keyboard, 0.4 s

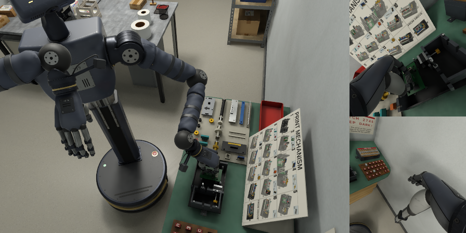R -284 544 373, 0 100 0, 22 0 -98, 96, tips 15 -12 123, 21 106 124, 4 106 125, -13 107 122, -28 104 102. L 76 961 446, 1 100 0, -97 1 24, 9, tips 15 -31 124, 16 -64 125, 7 -45 63, -10 -43 56, -22 -42 51. Base. Camera 1020, -6 79 62, 100 8 0

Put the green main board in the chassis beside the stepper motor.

L> f8 w1 q1 x9
